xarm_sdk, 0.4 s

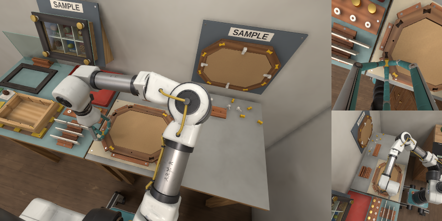R 414 110 913, 0 -1 -100, -13 -99 1, 6, tips 0 -10 199, 8 5 199, -8 4 198. Base. Camera 186 -238 1583, 53 13 -84, 25 -97 1
arm.set_servo_cartesian([414.0, 109.9, 913.4, 179.7, -0.1, -7.6])
arm.set_gripper_position(28)
arm.move_thumb(0.0, -9.7, 198.8)
arm.move_index(8.0, 4.8, 198.9)
arm.move_middle(-7.9, 4.3, 198.4)
base.move(0.0, 0.0, 0.0)

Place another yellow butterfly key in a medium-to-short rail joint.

arm.set_servo_cartesian([413.5, 110.8, 911.5, 180.0, -0.2, -7.6])
arm.set_gripper_position(0)
arm.move_thumb(0.0, -3.4, 196.6)
arm.move_index(-1.0, -1.3, 194.8)
arm.move_middle(-0.7, 0.3, 195.4)
base.move(0.0, 0.2, 0.0)
